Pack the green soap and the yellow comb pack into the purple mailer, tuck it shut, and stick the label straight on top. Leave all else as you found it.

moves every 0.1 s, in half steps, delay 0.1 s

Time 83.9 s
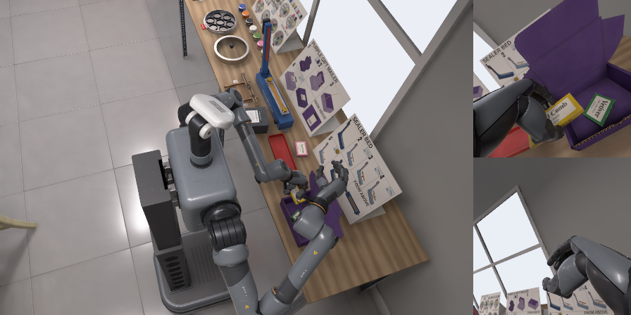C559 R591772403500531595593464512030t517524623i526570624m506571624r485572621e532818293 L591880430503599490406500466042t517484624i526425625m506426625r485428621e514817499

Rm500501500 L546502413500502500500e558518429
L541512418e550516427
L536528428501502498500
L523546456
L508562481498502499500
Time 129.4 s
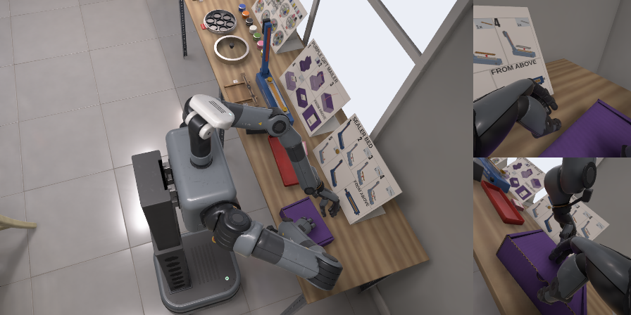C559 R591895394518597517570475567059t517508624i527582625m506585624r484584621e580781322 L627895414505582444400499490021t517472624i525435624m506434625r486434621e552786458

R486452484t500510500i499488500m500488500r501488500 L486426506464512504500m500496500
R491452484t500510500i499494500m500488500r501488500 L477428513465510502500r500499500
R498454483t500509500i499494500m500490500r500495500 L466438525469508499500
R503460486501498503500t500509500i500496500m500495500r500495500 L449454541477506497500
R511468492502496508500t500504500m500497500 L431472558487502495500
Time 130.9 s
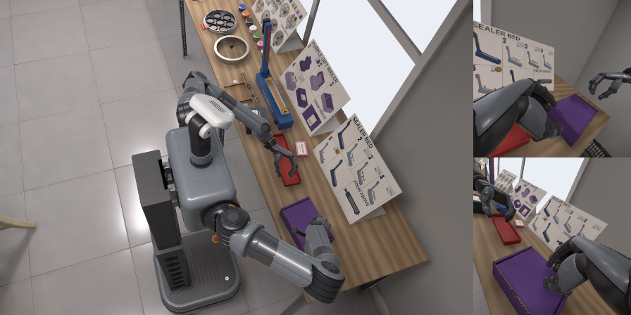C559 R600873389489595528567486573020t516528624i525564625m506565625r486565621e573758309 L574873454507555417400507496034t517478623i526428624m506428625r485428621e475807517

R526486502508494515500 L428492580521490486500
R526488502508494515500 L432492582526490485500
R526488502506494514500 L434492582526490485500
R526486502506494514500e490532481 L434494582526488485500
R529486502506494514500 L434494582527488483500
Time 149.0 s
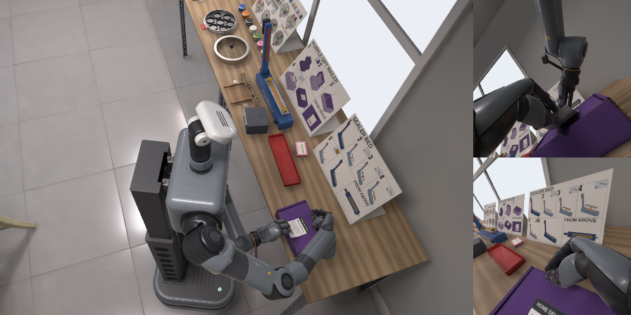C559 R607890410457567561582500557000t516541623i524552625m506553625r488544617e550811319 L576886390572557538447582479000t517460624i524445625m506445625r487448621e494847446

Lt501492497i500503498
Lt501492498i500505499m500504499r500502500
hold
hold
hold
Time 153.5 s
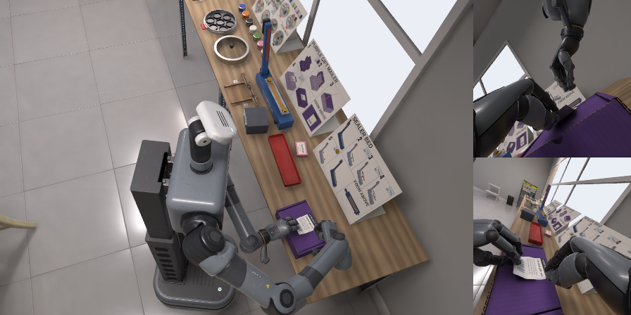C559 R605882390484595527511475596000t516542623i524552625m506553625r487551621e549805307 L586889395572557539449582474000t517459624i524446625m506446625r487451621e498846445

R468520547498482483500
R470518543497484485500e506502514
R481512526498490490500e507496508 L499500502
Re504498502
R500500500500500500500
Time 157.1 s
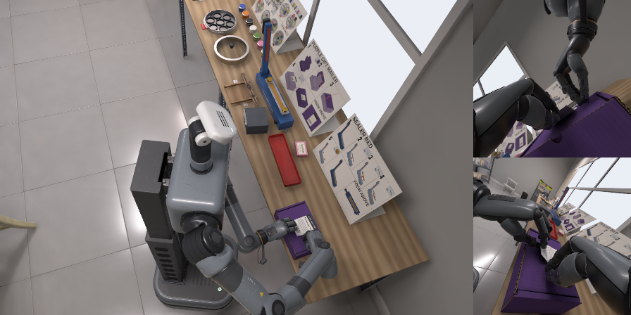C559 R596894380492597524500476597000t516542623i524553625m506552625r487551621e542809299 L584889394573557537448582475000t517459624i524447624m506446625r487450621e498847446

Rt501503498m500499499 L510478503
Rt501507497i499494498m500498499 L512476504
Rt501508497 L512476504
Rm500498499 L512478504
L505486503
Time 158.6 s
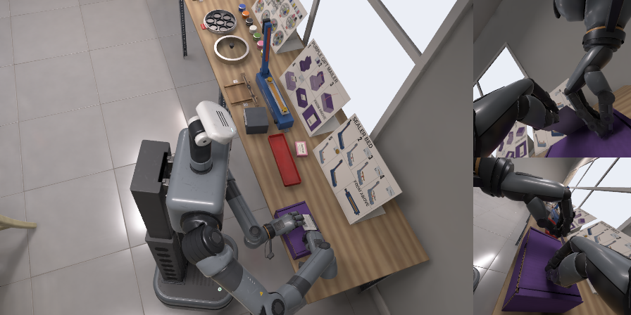C559 R596894380492597524499476597000t516543623i524553625m506553625r487551621e542809299 L590875396573557537448582475000t517459624i524446624m506446625r487450621e498847450

Rt501508497i499493497 L507476504
R504506502 L507476504e506498510
R508506506i499493497 L505484503
R515506510 L504494500
R518506512
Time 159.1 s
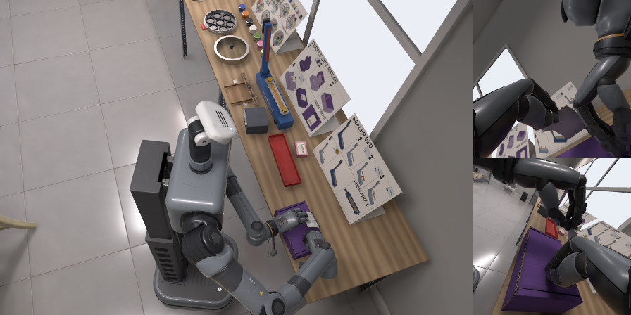C559 R597894381492597524499476597000t517544622i524553625m506552624r487551621e543809301 L591870397573557537448582475000t517459624i524446624m506446625r487450621e499846452

R519506510 L502500501
R519506510
R519506510
R512506507
hold
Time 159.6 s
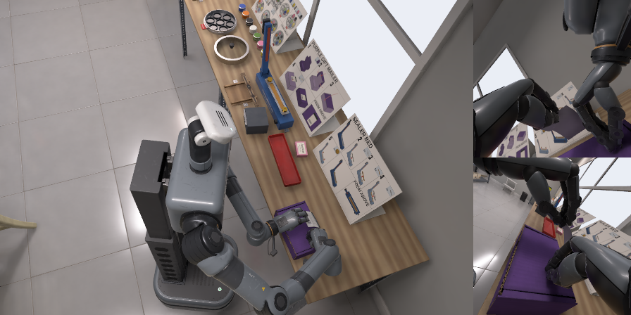C559 R601894383492597524499476597000t517544622i524553625m506552624r487551621e545810305 L591869397573557537448582475000t517459624i524446624m506446625r487450621e499846452

hold
R506494494
R509482487
R516472479e505480487
R519472469e505478487
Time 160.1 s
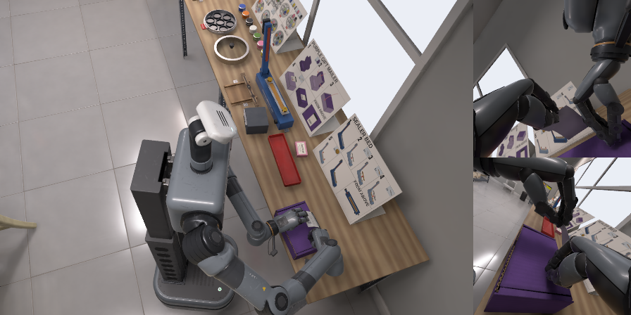C559 R603891381492597524499476597000t516544622i524553625m506552624r487551621e545808303 L592870397573557537448582475000t517459624i524446624m506446625r487450621e499846452

R522472462
R522476462
R514486478
R506496494
Rt501501500i500496499m500500499
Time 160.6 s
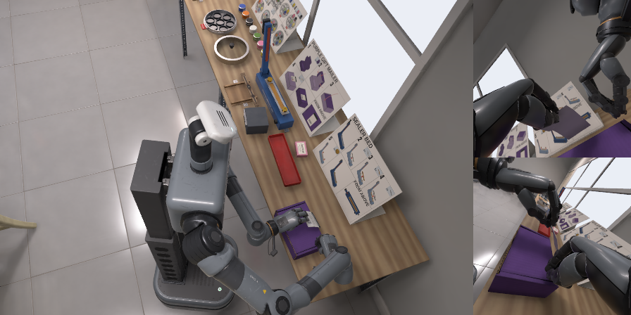C559 R607886373492597524499476597000t516544622i524553625m506552624r487551621e546805301 L592870397573557537448582475000t517459624i524446624m506446625r487450621e499846452

Rm500500499
Rt501501500i500497499m500499500 L498502499
Rm500499500 L490510497500504500500
L484520496500506500500
L484524496500506500500
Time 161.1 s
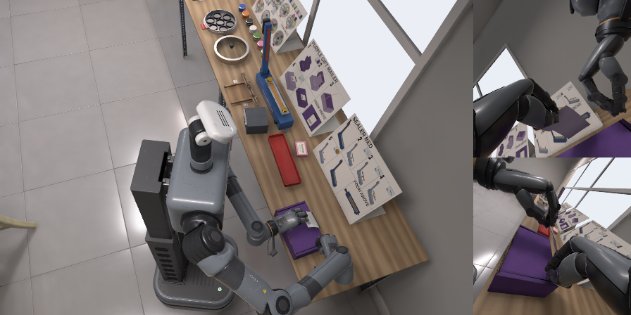C559 R608886373492597524499476597000t516542623i524553625m506552624r487551621e546805301 L590871396574557536448582476000t517459624i524446624m506446625r487450621e498846453

L486524497
L487526495
L487526495i500503499m500503498
L485526494
L481524492
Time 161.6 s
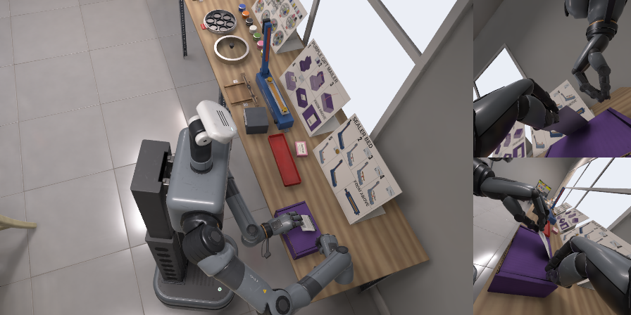C559 R608886373492597524499476597000t516542623i524553625m506552624r487551621e546805301 L587878395574557534447582477000t517459624i524446625m506446625r487450621e497846451

R496500507 L481526492
R493500517t501502499 L483528493
R488500532 L485528494
R483500545t500501499 L487526495
R480500550 L490524497
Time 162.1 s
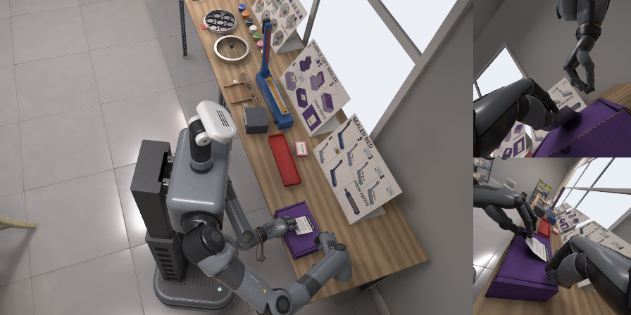C559 R606886377492597524500476597000t516542623i524553625m506552624r487551621e546805302 L582885393575557534448582477000t517459624i524446625m506446624r487450621e496846449

R480500550i500498499e509498509 L492520498e506502497
R481500549e510494510
R481500549
R480500550
R480500546
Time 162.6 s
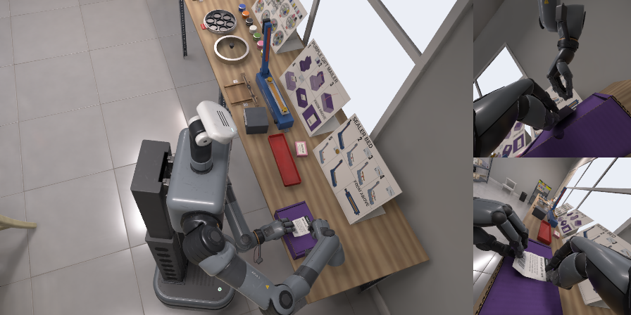C559 R601886391492597523499476597000t516542622i524553625m506552624r487551621e548805305 L581889393575557534448582477000t517459624i524446625m506446624r487450621e497847447

R488500527
hold
hold
hold
hold
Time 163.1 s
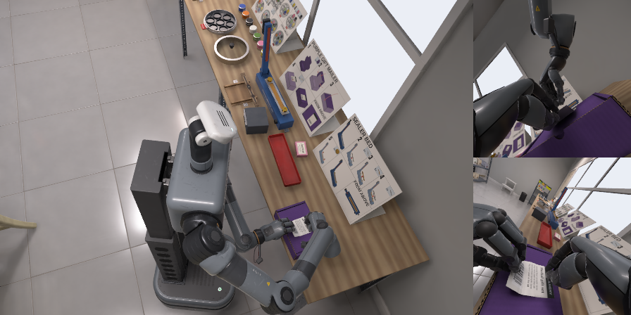C559 R598886397492597524499476597000t516542622i524553625m506552624r487551621e549806307 L581889393574557534447582477000t517459624i524446625m506446624r487450621e496847448

hold
L498500499
hold
Rt501502500
hold
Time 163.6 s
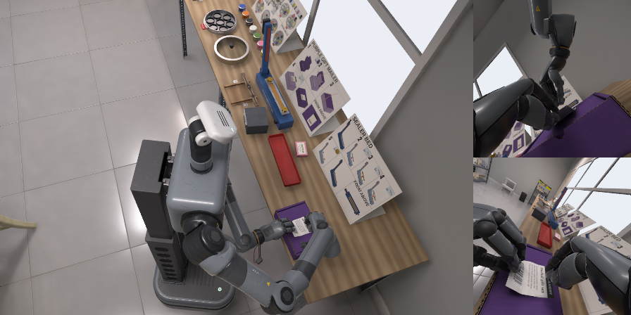C559 R598886397492597524499476597000t516542622i524553625m506552624r487551621e549806307 L581889393574557534447582477000t517459624i524446625m506446624r487450621e496847447

Ri500497500
R499502502
R495510504491496500500i500497499
R490520506483494498500
R492524507483494498500 L499500502
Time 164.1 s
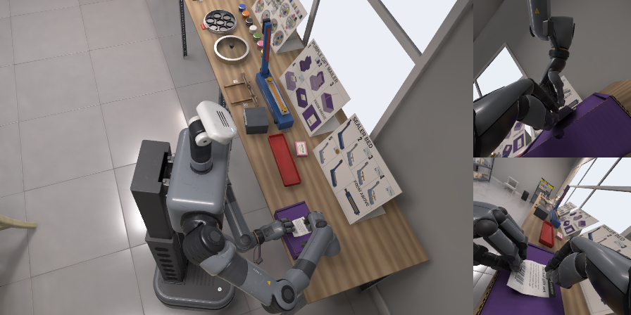C559 R598887398492598519497481598000t516542623i524552625m506552624r487551621e550805308 L581889392574557534447582477000t517459624i524446625m506446624r487450621e496847447

R493524505489496499500
R496520503494498499500
R497518501
hold
R500504500
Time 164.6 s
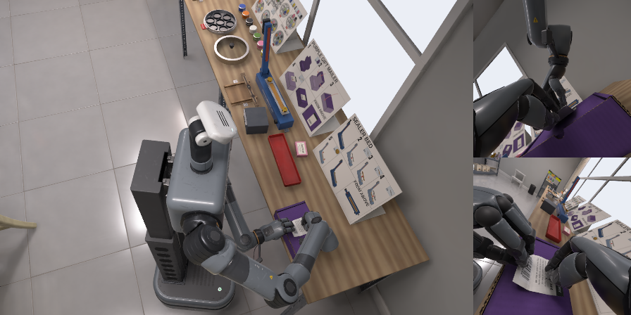C559 R596893398493599512495488599000t516542623i524553625m506552624r487551621e551805312 L580889393574557534447582477000t517459624i524446625m506446624r487450621e496847448

Rt501505498i500495499m500499500
Rt500503499i500497499
Rt501507497i500494498m500498499
R500506500t500501500i500498499m500500499
R500510500t500501499
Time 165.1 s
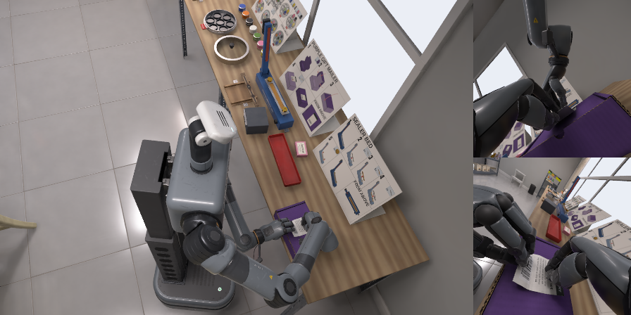C559 R597893398493599512495488599000t516543622i524553625m506552624r487551621e551806312 L580889393574557534447582477000t517459624i524446625m506446624r487450621e496847448

R498512499t501502499i500497499m500499500
R498514499t501506498i499494498
Rt501508498i499493497m500497499
R498514499
hold
Rt502508498i499492498
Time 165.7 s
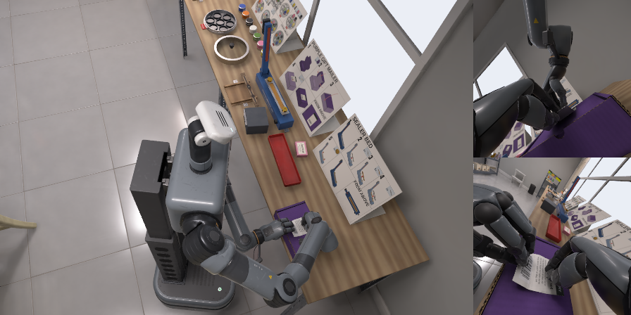C559 R597893398493599512495488599000t516544622i524553625m506552624r487551621e551806313 L580889393575557534447582478000t517459624i524446625m506446624r487450621e496847448

hold
hold
Lt500494498m500502499
R497516501t502506498i499492497 L502496501t500498500i500501500m500501500
Ri499493497m500498499 L504494500t500501500i500499500m500499500r500499500
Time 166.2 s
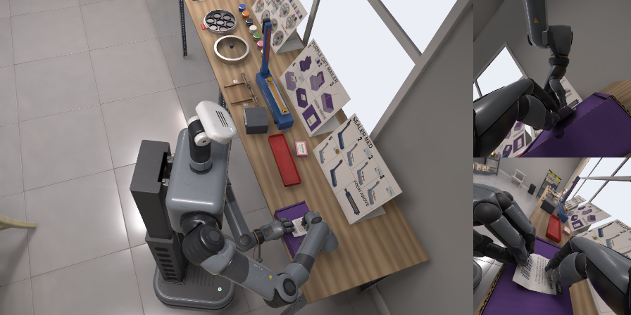C559 R597893398493599512495488599000t516545622i524553626m506553624r487551621e551806312 L580889393575557534447582478000t517459624i524446625m506446624r487450621e496847448

L504494500t500501500i500498500m500499500r500498500
Rt502507497 L504492502t500502500i500498500m500498500r500497500
Ri499492497 L504492502t501502500i500497500m500497500r500497500
L502494501t500506499i501494500m500494500r499493500
L496496498t500511498i501491500m500490500r499488500
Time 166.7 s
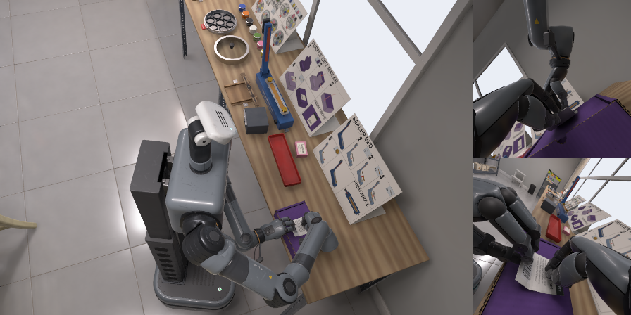C559 R597893398493599512495488599000t516544622i524553625m506552624r487551621e551806313 L581887393574557534447582478006t517465625i524442625m506442624r487446620e496847448

R498514499 L491498495t500510498m500493500r499490500
L489498494t500507498r499493501
L487496495
R499514497 L484496492r500498500
L504500500t499500499
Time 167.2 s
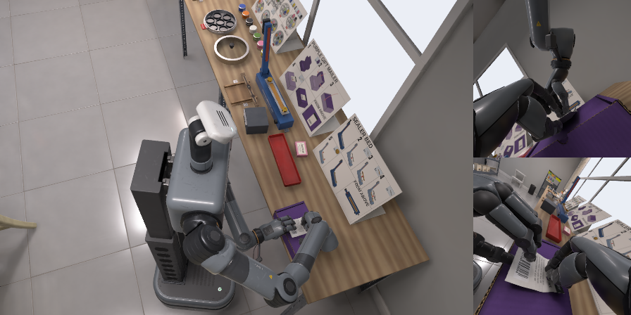C559 R597894399493599512495488599000t516544622i524553625m506552623r487551621e551806313 L580887393575557535448582478023t518475623i525435625m506435624r486435621e495847448

R499514497 Lt499497501
hold
Lt500497501
hold
hold
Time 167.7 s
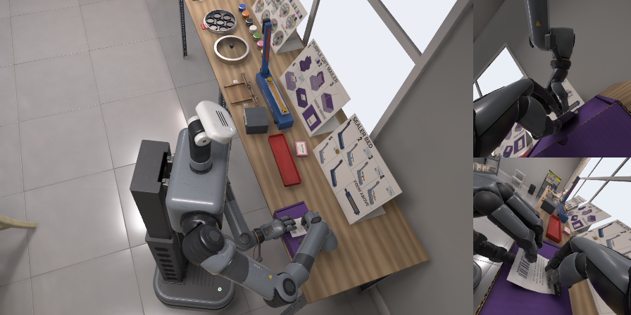C559 R596894399493599512495488599000t516545622i524553625m506552623r487551621e551806313 L580887393575557534448582477021t517472623i525435625m506435624r486435621e495847448

L503500499t500504500i500495500m500495500r500495500
Lt500507500i501493500m500493500r499493500
R499516497 L504498500t500506500
hold
L504500502
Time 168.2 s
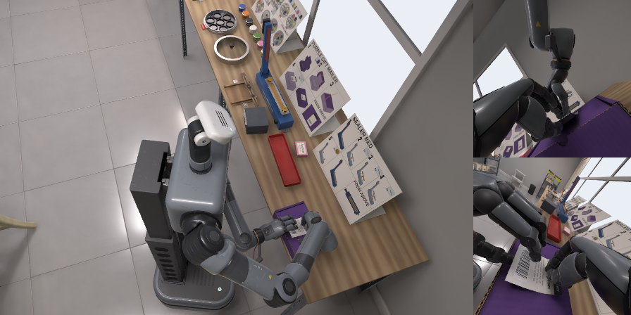C559 R596894399493599512495488599000t516545622i524553625m506552623r487551621e551806313 L580886393575557534448582477033t517478623i526428625m506428624r485428621e496847448

L505500503
L505498503
hold
L503500499
L498500499
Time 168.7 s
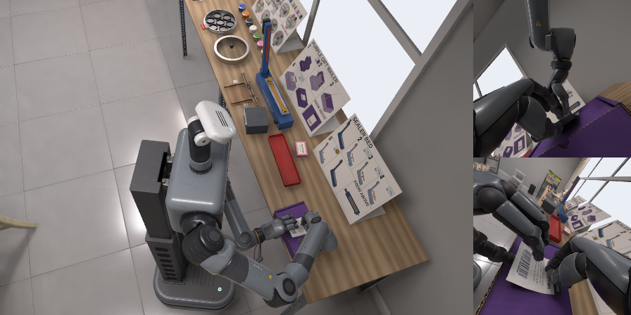C559 R596894399493599512495488599000t516545622i524553625m506552623r487551621e551806313 L581886393575557534447582477034t517478623i526428625m506428624r485428621e495847449

L495500497
L493500496
L491502495
L491502495
L493502496
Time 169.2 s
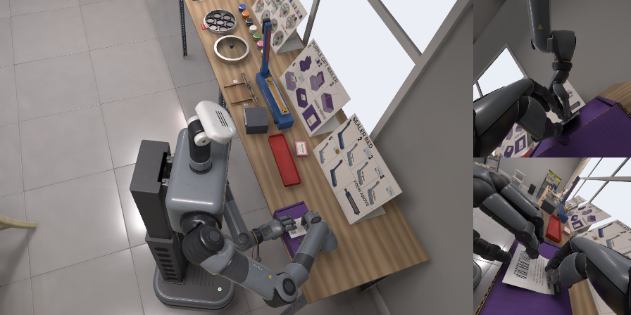C559 R596894399493599512495488599000t516545622i524553625m506552623r487551621e551806313 L578886392575557534448582477034t517478623i526428625m506428624r485428621e494847448

L492502498
L494502499
L498500499
hold
hold
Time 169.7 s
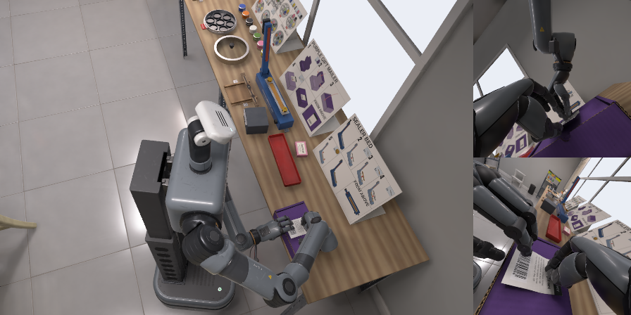C559 R596894399493599512495488599000t516545622i524553625m506552623r487551621e551806313 L576886391575557534447582477034t517478623i526428625m506428624r485428621e493846448

hold
hold
hold
L506502501
hold
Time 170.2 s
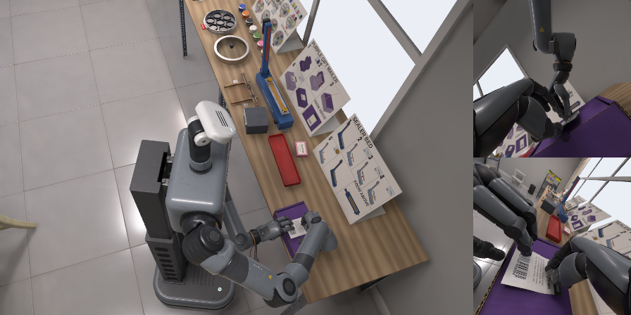C559 R596894399493599512495488599000t516545622i524553625m506552623r487551621e551806313 L577886391575557534448582477034t517478623i526428625m506428624r485428621e493846448

hold
hold
L481512492500506500500t500496500i500504500m500504500r500503500
L461522484498510499500t500495500i499505500m500505500r500504500
L461532484497508501500t500495500i499505500m500505500r500504500
L471544487497506501500t500496500i500504500m500504500r500504500
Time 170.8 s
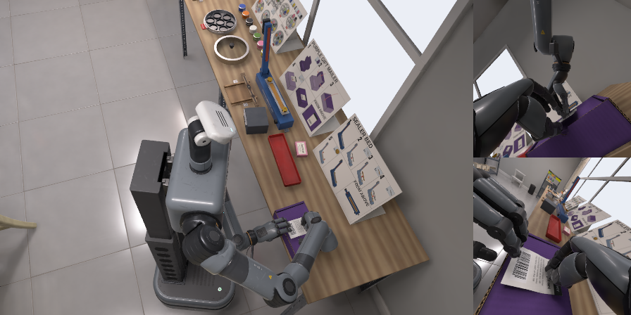C559 R596894399493599512495488599000t516545622i524553625m506552623r487551621e551806313 L572888389576557531447582479028t517476623i526431625m506431625r485430621e492846448

L486556492m500501500r500504500e512500482
L501560498500502500500t500500501m500501500r500501500
L513548505t500499500i500502500m500501500r500501500
L517528507t501495499i500504499m500503500
L513514505t500499500i500500499m500501500
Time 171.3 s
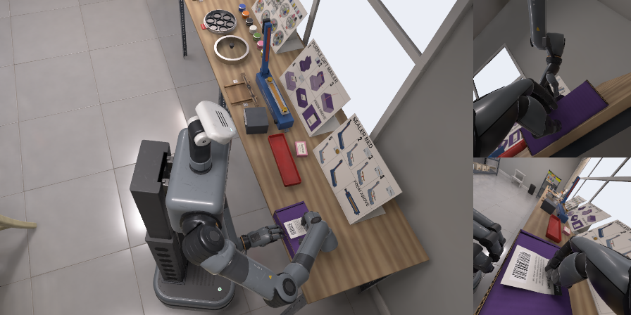C559 R596894399493599512495488599000t516545622i524553625m506552623r487551621e551806313 L570902388577557528447582480020t517472624i525435625m506435625r486434621e495846442

Li500499500
Lm500499500
Lm500498500
hold
R497512496
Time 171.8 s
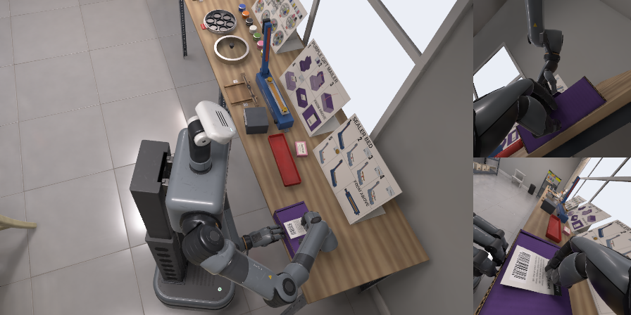C559 R596894399493599512495488599000t516545622i524553625m506552623r487551621e551806313 L571903388577557528446582480019t517471624i525435625m506436624r486434621e495846442

R494508494
R486506492t502507498
R475508491 Lm500498501
R469508490
R467508489
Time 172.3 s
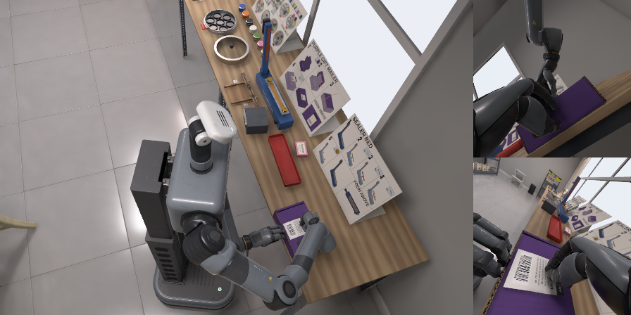C559 R593894397493599512495488599000t516545622i524553625m506553624r487551621e550806309 L571903388577557528446582480020t517472624i525435625m506435624r486434621e495846442

R468508492
R468508492 Lm500498501
R466508491
R467508489
R467506489
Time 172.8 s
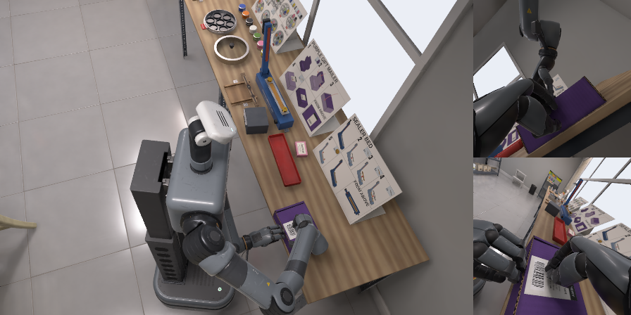C559 R586894396493599512495488599000t516544622i524553625m506552623r487551621e548805304 L571903388577557528446582480020t517472624i525435625m506435625r486434621e495846442

R469506490
R480508494
hold
R496506500
hold
R500504500
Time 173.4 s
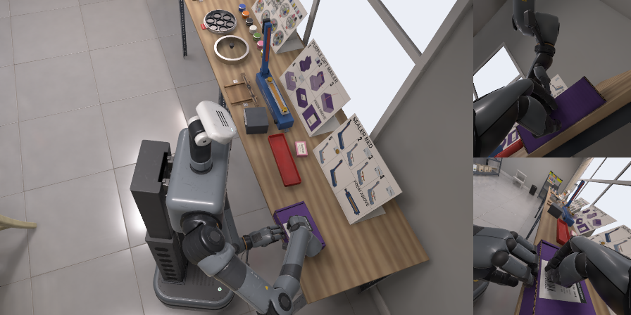C559 R580894394493599512495488599000t516545622i524553625m506552624r487551621e546804301 L571903388577557528446582480020t517472624i525435625m506435625r486434621e495846442

R512496499
R529486502
R557486508
R580494511
R588500513e524512561 Lm500499500
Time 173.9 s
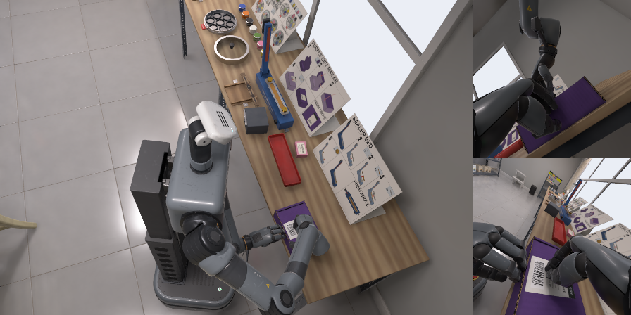C559 R592892395493599512495488599000t516544622i524553625m506553624r487551621e549805306 L571903388577557528446582480020t517472624i525435625m506434625r486434621e495846442

R582504512e524510565
R548510512e515508549
R512516516
R492510523t501501500i500496498m500499500
R485510533t501504499i500494498m500499500 Lm500501500
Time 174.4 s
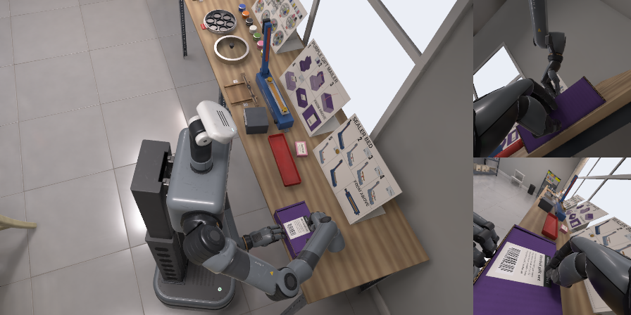C559 R603893399493599512495488599000t516544622i524553625m506553624r487551621e553807318 L571903388577557528446582480021t517472624i525435625m506434625r486434621e495846442

R483510541t502508497i499492497m500498499
R480512537
R471512525t502508497
R461510509
R454510493
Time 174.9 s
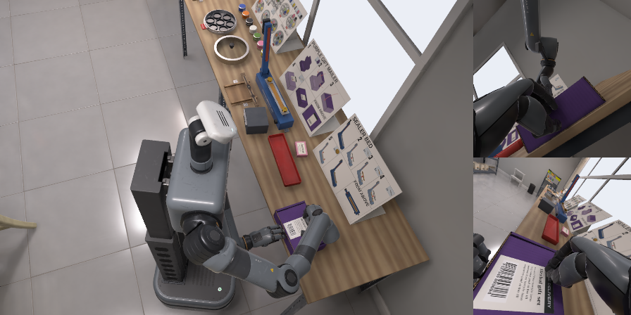C559 R597893407493599511495488599000t515545622i524552625m506553624r487551621e553807318 L571903388577557528446582480020t517472624i525435625m506435625r486434621e495846442

R452510484
R452510479e490492463
R452510479e491490466
R452510479e488492467
R451508481e487494468
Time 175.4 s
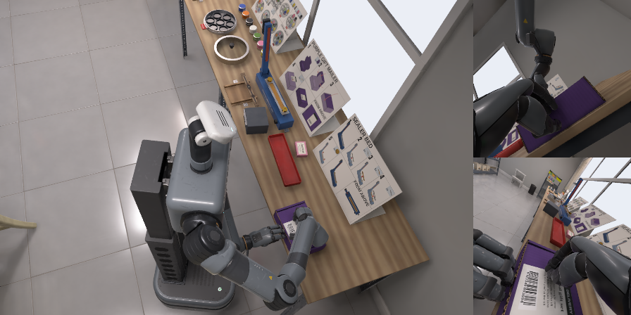C559 R586894403494599512495488599000t516545622i524552625m506552624r487551621e550805309 L571903388577557528446582480020t517472624i525435625m506435625r486434621e495846442

R454506480e489494469
R460502481e490494472
R490494485e495492484
R526486489e503494499
R559488491e508500515
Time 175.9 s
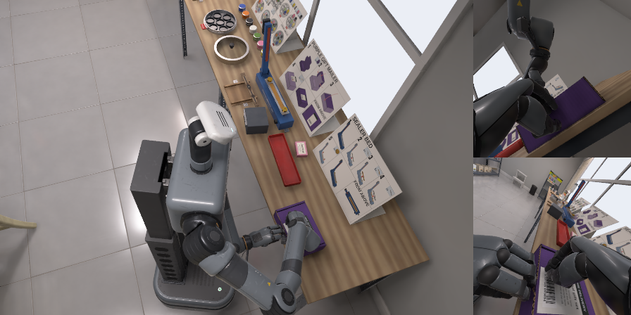C559 R582892398493599512495488599000t516544622i524552625m506553624r487551621e549803304 L571903388577557528446582480020t517472624i525435625m506435625r486434621e495847442

R578498489
R585502489
R578504489
R543510491
R504516493t502504499i500494498m500498500
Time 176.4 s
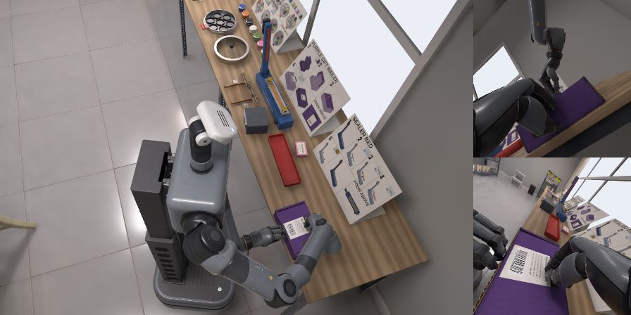C559 R601893396492599512495488599000t516544622i524552625m506553624r487551621e551807313 L571903388577557528446582480020t517472624i525435625m506435625r486434621e495846442

R476510490t501500500i500497499m500499500
R460510481t502504499i500494498m500499500
R453512477t502508497i499492497m500498499e487492461
R454510480e487490464
R454510480e486494467
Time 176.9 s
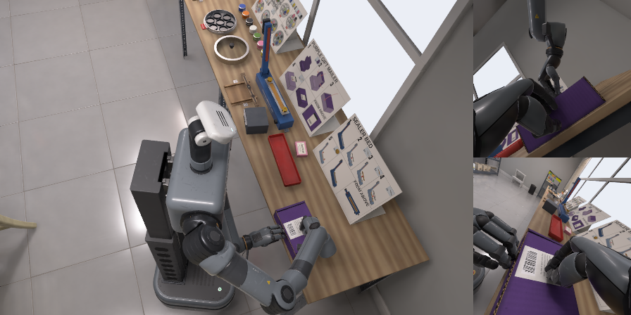C559 R592894392493599512495488599000t516545622i524552625m506552624r487551621e548805305 L571903388577557528446582480020t517472624i525435625m506435625r486434621e495846442

R451510481e483494468
R451510481e483494468
R455508483e485494472
R470508489
R485508494 L500500500
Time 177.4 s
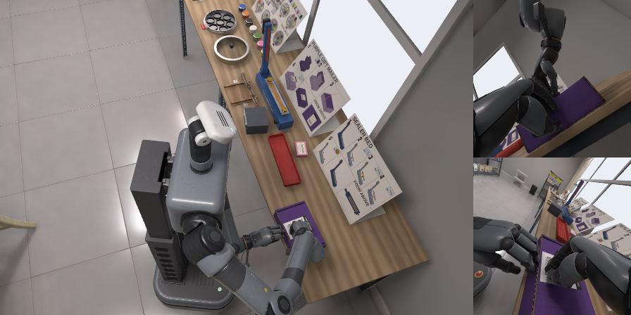C559 R583894388494599512495488599000t516545622i524552625m506552623r487551621e545803298 L571903388577557528446582480020t517472624i525435625m506435625r486434621e495847442

hold
hold
R495482497
R496458495
R505444491 L502500501
